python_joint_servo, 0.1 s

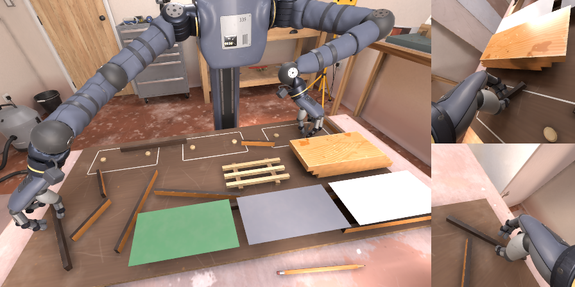R joints 54 51 -42 51 30 -69 61, 618 -628 54, 0 0 -100, 44 -90 0, 23, tips 15 28 124, 24 65 125, 7 65 125, -10 40 66, -22 39 60. L joints 84 36 -114 123 44 -96 136, 445 174 37, 0 -1 -100, -74 -67 1, 5, tips 16 -37 124, 23 -58 124, 6 -57 125, -10 -41 64, -21 -39 57. Torso joints 636. Base. Camera 965 -248 482, -77 12 -63, 20 98 -6
right.servo_j([0.936, 0.887, -0.733, 0.884, 0.525, -1.198, 1.056])
right.gripper.move(0.023)
right.move_thumb(0.015, 0.028, 0.124)
right.move_index(0.024, 0.065, 0.125)
right.move_middle(0.007, 0.065, 0.125)
right.move_ring(-0.010, 0.040, 0.066)
right.move_little(-0.022, 0.039, 0.060)
left.servo_j([1.474, 0.636, -1.990, 2.147, 0.775, -1.676, 2.378])
left.gripper.move(0.005)
left.move_thumb(0.016, -0.037, 0.124)
left.move_index(0.023, -0.058, 0.124)
left.move_middle(0.006, -0.057, 0.125)
left.move_ring(-0.010, -0.041, 0.064)
left.move_little(-0.021, -0.039, 0.057)
torso.move(0.636)
base.move(0.000, 0.000, 0.000)

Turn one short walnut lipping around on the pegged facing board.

right.servo_j([0.936, 0.886, -0.733, 0.881, 0.525, -1.195, 1.056])
right.gripper.move(0.022)
right.move_middle(0.007, 0.066, 0.125)
right.move_little(-0.021, 0.039, 0.060)
left.servo_j([1.513, 0.637, -2.000, 2.179, 0.783, -1.674, 2.355])
left.gripper.move(0.000)
left.move_thumb(0.017, -0.055, 0.117)
left.move_index(0.022, -0.050, 0.122)
left.move_middle(0.005, -0.047, 0.121)
left.move_ring(-0.010, -0.041, 0.061)
left.move_little(-0.020, -0.039, 0.055)
torso.move(0.637)
